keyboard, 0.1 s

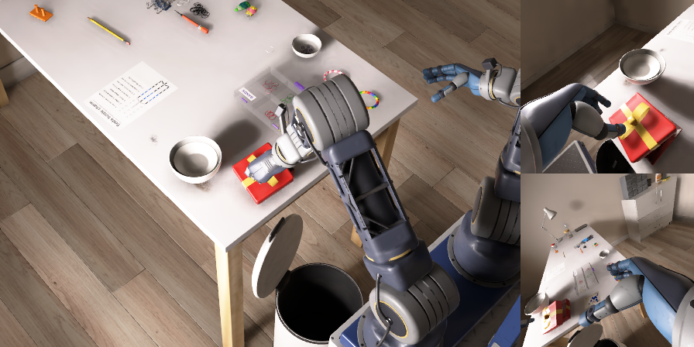R 389 1205 1127, -91 40 -10, 0 24 97, 81, tips 13 -10 103, 18 89 104, 3 90 105, -11 90 102. L 15 1359 1013, 1 86 51, 83 -29 47, 24, tips 12 -14 105, 13 -65 105, 5 -37 63, -9 -34 55. Camera 2226, 1 81 59, 100 -1 0

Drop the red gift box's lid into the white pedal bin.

L> d1 f11 w6 x5 thumb 0 -6 0 index 0 5 0
